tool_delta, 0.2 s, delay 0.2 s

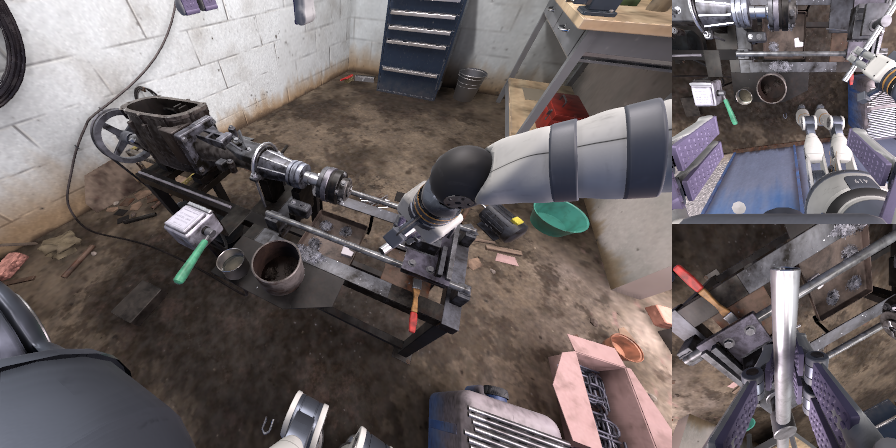R 151 383 278, 3 94 34, -59 -26 76, 16. L -89 48 306, 0 100 0, 90 0 -43, 120. Camera 599, 0 78 62, 100 0 0

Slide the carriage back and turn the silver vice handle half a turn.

R491484498501500500484 L500500500500500500500
